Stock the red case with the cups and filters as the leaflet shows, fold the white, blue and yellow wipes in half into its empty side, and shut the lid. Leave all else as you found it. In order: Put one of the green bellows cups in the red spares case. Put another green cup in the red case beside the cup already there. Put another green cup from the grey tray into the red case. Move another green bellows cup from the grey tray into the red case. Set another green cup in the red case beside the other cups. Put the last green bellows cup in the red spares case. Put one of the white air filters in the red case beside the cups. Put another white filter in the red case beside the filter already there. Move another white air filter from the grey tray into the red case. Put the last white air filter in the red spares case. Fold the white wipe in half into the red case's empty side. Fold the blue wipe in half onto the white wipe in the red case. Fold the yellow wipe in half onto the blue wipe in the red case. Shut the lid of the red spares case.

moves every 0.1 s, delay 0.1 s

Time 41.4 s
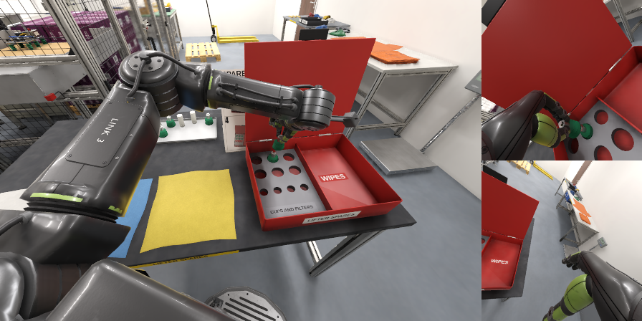C545 R623513299500600500534500594096t515488623i521606624m504606625r487607622l472604602e611499209 L533586359486597519497518402007t515466624i524447626m506442625r490457556l478458551e460532328 E520546

L528517515501498499500
L517523511
L507527506
L501524504t501488496
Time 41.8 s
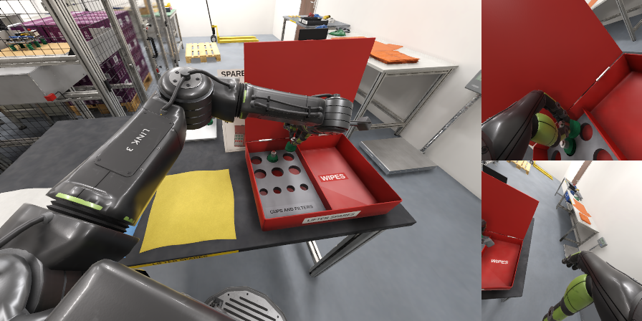C545 R623512299500600500534500594096t515488623i521606624m504606625r487607622l472604602e610499209 L544594364486597518500519402006t515466624i524447626m507442625r490457556l478458551e474537326 E520546

L499519502t500491497i499504498m499506497
L499511500
hold
Lm500505498
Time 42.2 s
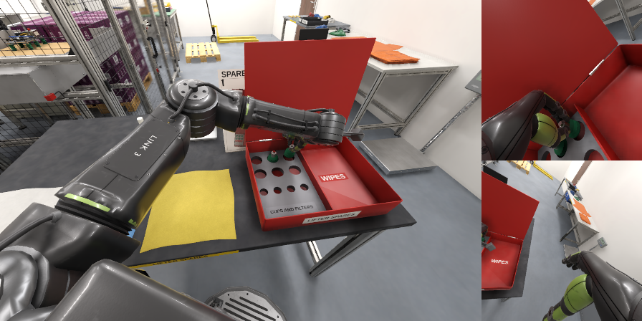C545 R623512299500600500534500594096t515488623i521606624m504606625r487607622l472604602e610498209 L545601365486597519499519402007t515466624i524447625m506443625r490457556l478458551e476543326 E520546

hold
hold
hold
L498499500
L497499500
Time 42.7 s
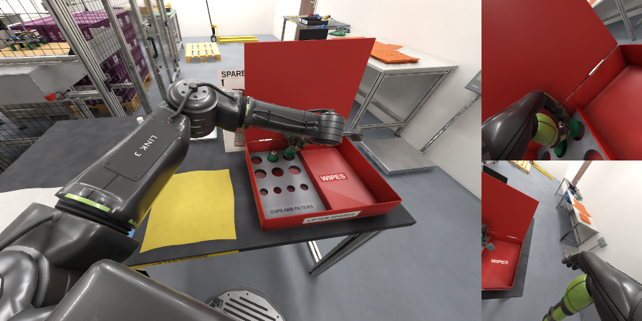C545 R623512299500600500534500594096t515488623i521606624m504606625r487607622l472604602e610499209 L545601365486597519499519402007t515466624i524447625m506442625r490457556l478458551e476543326 E520546

L497499500
hold
hold
L499502499
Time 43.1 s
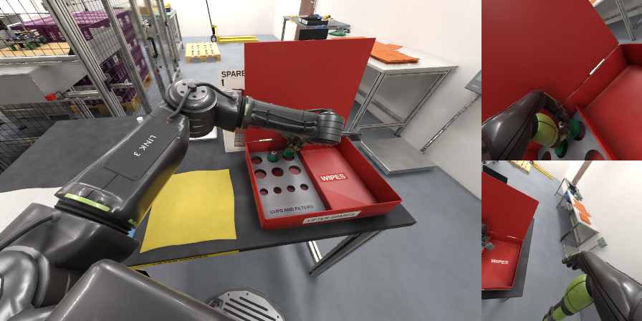C545 R623512299500600500534500594096t515488623i521606624m504606625r487607622l472604602e610499209 L544601365486597519499519402007t515466624i524447625m506442625r490457556l478458551e475543326 E520546

L500505498
L500507499
L500507499
L499507499
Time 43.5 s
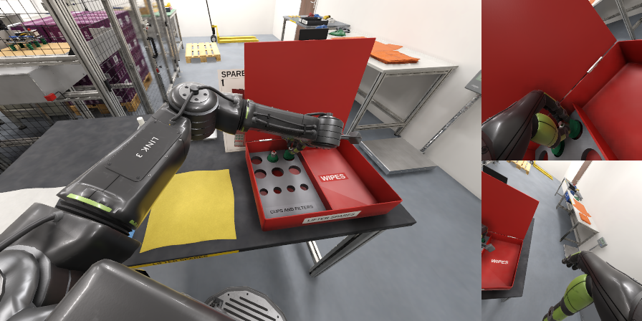C545 R623512299500600500534500594096t515488623i521606624m504606625r487607622l472604602e610499209 L545604365486597519499519402007t515466624i524447625m506442625r490457556l478458551e476544326 E520546

L499507499
L498506500
L499505500t501490497i499503499e503501499
L499503500
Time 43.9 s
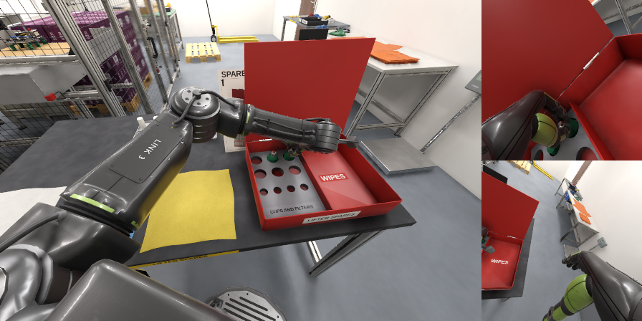C545 R623512299500600500534500594096t515488623i521606624m504606625r487607622l472604602e610499209 L545607365486597519499519402007t515466624i524447625m506442625r490457556l478458551e476546326 E520546

hold
Lt501489496i499504498m500507497
Lt501488496i499505498
Lt501490497i499504498m500506497
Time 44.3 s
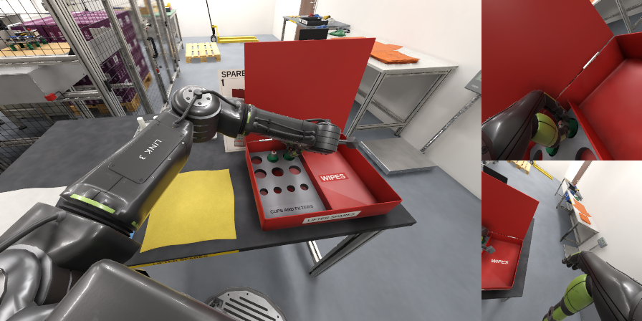C545 R623512299500600500534500594096t515488623i521606624m504606625r487607622l472604602e610499210 L545608365486597519499519402006t515466624i524447625m506442625r490457556l478458551e477546326 E520546

Lt500497499i500501500m500502499
L499500498t500501500i500499500m500499500
Lt500504500i500497500m500497500
Lt500506500i500495500m500495500
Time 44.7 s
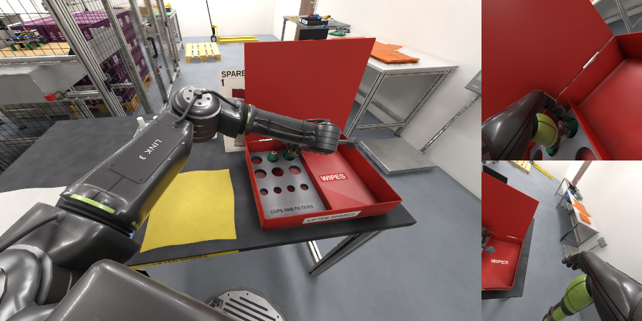C545 R623512299500600500534500594096t515488623i521606624m504606625r487607622l472604602e610499210 L545608365486597519499519402009t515467624i524445625m507440625r490457556l478458551e477546326 E520546

Lt500507500i501489500m499494500r500500503l500501504
Lt500503500i500491500r500501503l500501503
Lt500500501m500499500r500502507l501502506
Li499499500r500501503l500501503
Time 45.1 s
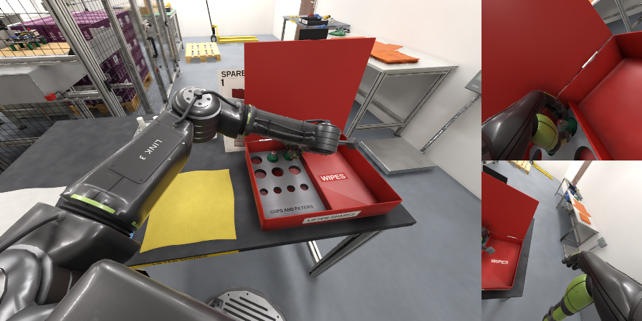C545 R623512299500600500534500594096t515488623i521606624m504606625r487607622l472604602e610498209 L545608365486597519499519402023t515473624i524436625m506434625r490458559l478459554e476546326 E520546

Lr500500502l500500503
Lt500499500r500500502l500500502
hold
Lr500500502
Lr500500502l501500501
Lr500500502
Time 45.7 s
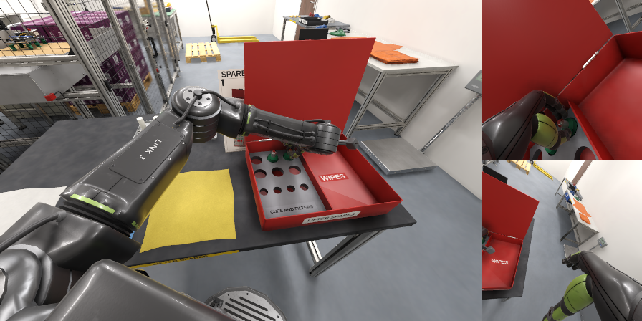C545 R623512299500600500534500594096t515488623i521606624m504606625r487607622l472604602e610498209 L545608365486597519499519402021t515471625i523435625m507435625r490459564l478461559e476546326 E520546

L498497499
L498490497r500501501
L499481495
L498472492
L495467487
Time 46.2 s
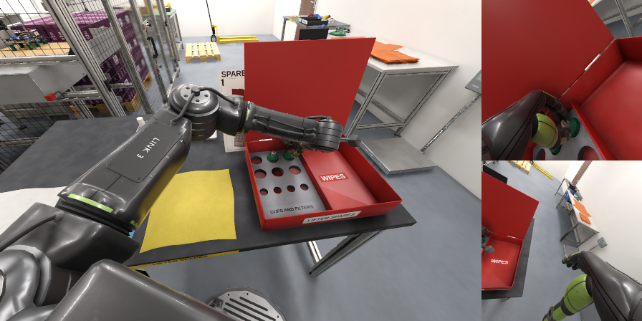C545 R623512299500600500534500594096t515488623i521606624m504606625r487607622l472604602e610498209 L545604364486597519499519402021t515471625i523435625m507435625r490460566l479461559e476544326 E520546

L487466482e488476500
L478468479
L467478481500501500500
L458488485
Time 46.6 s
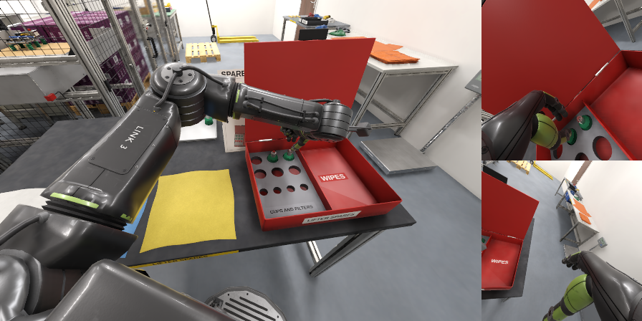C545 R623513299500600500534500594096t515488623i521606624m504606625r487607622l472604602e610499209 L540590357487597519499519402021t515471625i523435625m507435625r490460566l479461559e470535327 E520546

L453493488
L452495489
L451496489500501501500e455495500
L451497490e454494497
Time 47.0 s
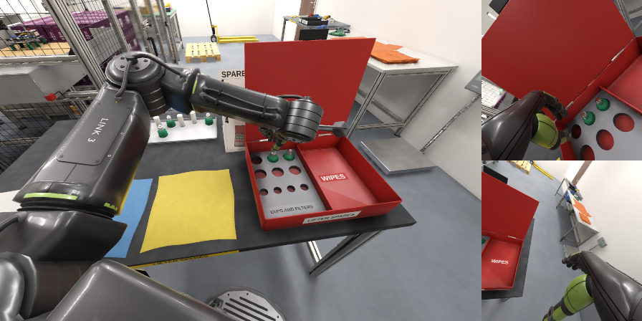C545 R623512299500600500534500594096t515488623i521606624m504606625r487607622l472604602e611499209 L521587351487597520498519402021t515471625i523435625m507435625r490460566l479461559e452532329 E520546

L451498491e453498495
L451498491499501500500e452500491
L451499492e450502488
L451499494500501501500e450506485
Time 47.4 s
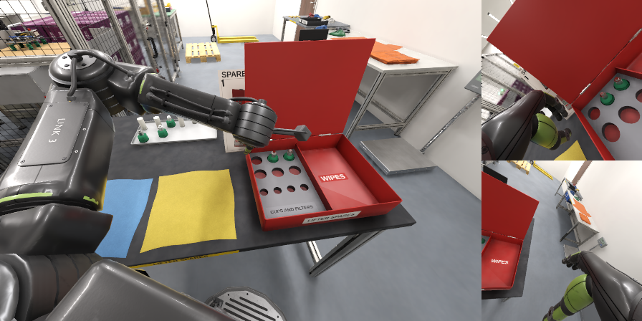C545 R623513299500600500534500594096t515488623i521606624m504606625r487607622l472604602e611499209 L501586347487597520496519402021t515471625i523435625m507435625r490460566l479461559e431531326 E520546

L451499497500501501500e449507480
L451500501e446509475
L451499505500501500500e447512469
L452500507
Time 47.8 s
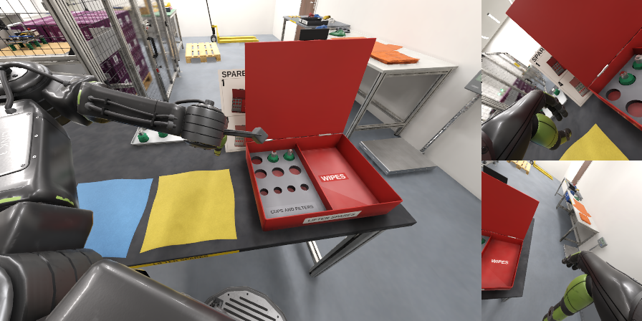C545 R623512299500600500534500594096t515488623i521606624m504606625r487607622l472604602e611499210 L480586346487597520495519402021t515471625i523435625m507435625r490460566l479461559e409534318 E520546

L452500510
L452500512500501501500
L453499515
L455499517500501500500
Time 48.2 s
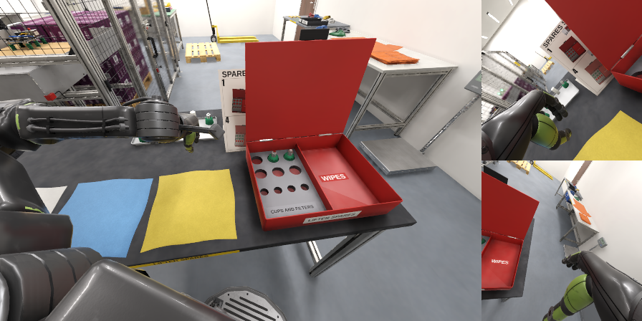C545 R623512299500600500534500594096t515488623i521606624m504606625r487607622l472604602e611499210 L460586350487597520493519402021t515471625i523435625m507435625r490460566l479461559e388542301 E520546

L456500520500501500500
L457501522500501500500
L459501525500501500500
L462500527501501500500
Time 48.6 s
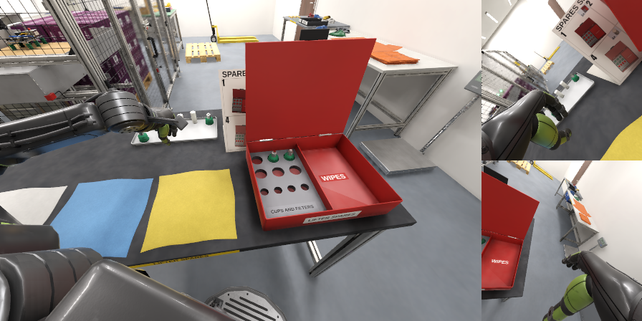C545 R623512299500600500534500594096t515488623i521606624m504606625r487607622l472604602e611499210 L441586359488597519492518402021t515471625i523435625m507435625r490460566l479461559e378550286 E520546

L466501532501502500500
L470504536
L474506539
L478508540500501501500
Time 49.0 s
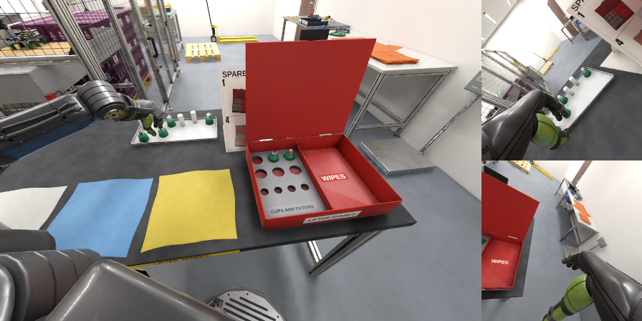C545 R623512299500600500534500594096t515488623i521606624m504606625r487607622l472604602e611499210 L425588373489597520489519402021t515471625i523435625m507435625r490460566l479461559e377552283 E520546

L482510541
L485511541501501500500e513491522
L489510536e514489522
L493507531e513493521
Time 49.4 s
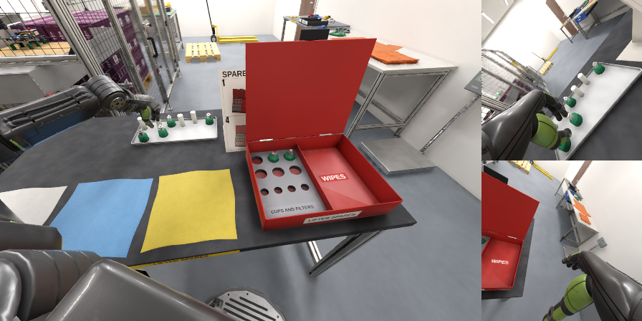C545 R623512299500600500534500594096t515488623i521606624m504606625r487607622l472604602e611499210 L416593391489597519488518402021t515471625i523435625m507435625r490460566l479461559e381549291 E520546

L496505524e512495517
L498504517e510496514
L500500509e505499507
hold
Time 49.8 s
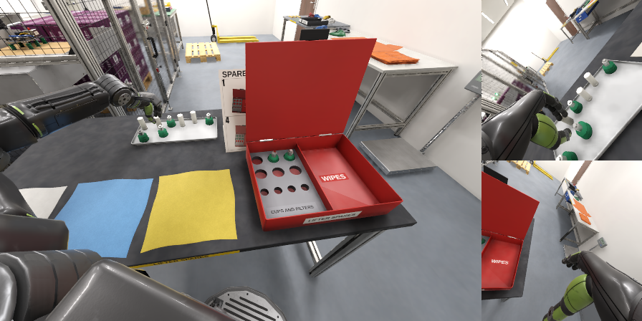C545 R623512299500600500534500594096t515488623i521606624m504606625r487607622l472604602e611499209 L413596402489597520488519403021t515471625i523435625m507435625r490460566l479461559e386546299 E520546

hold
hold
hold
L500499499
